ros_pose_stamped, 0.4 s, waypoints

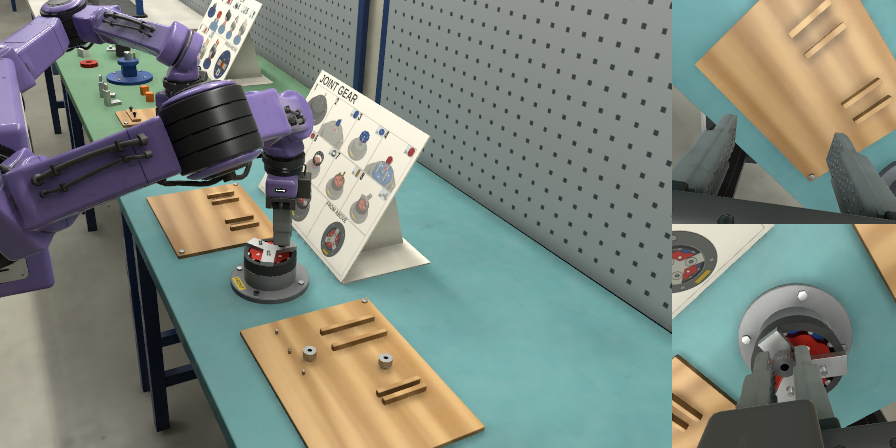R 495 -107 942, 0 0 -100, -45 -89 0, 19. L 402 173 992, 0 0 -100, 66 -76 0, 76. Base. Camera 134 -986 1490, 41 77 -48, 90 -44 6
right_pose: {position: {x: 0.4950, y: -0.1066, z: 0.9420}, orientation: {x: 0.972, y: -0.234, z: 0.001, w: 0.001}}
right_gripper: {position: 0.0195}
left_pose: {position: {x: 0.4024, y: 0.1730, z: 0.9921}, orientation: {x: -0.937, y: -0.350, z: 0.001, w: 0.001}}
left_gripper: {position: 0.0762}
base: {forward: 0.0000, left: 0.0000, turn_left: 0.000}

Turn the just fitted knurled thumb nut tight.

right_pose: {position: {x: 0.4954, y: -0.1058, z: 0.9419}, orientation: {x: 0.668, y: -0.744, z: 0.000, w: 0.001}}
right_gripper: {position: 0.0004}
left_pose: {position: {x: 0.4026, y: 0.1732, z: 0.9919}, orientation: {x: -0.937, y: -0.350, z: 0.001, w: 0.001}}
base: {forward: 0.0002, left: 0.0000, turn_left: 0.000}
